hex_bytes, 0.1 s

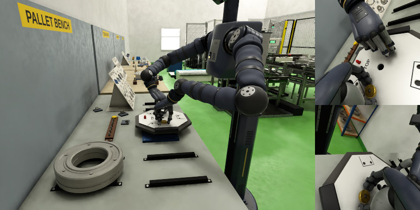R 19 385 1021, 0 100 0, 71 0 -71, 36, tips 15 21 124, 24 72 125, 6 72 125, -10 40 66, -21 40 59. L 32 385 883, 0 100 1, 82 0 -57, 36, tips 15 -21 124, 24 -72 125, 7 -72 125, -10 -40 66, -21 -39 59. Base. Camera 463, 0 32 95, 100 0 0

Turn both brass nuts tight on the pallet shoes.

8008008008007F758E9F4800800800800800800800800800800800800800800800800800800807809577A15800800800800800800800800800800800800800800800800800800
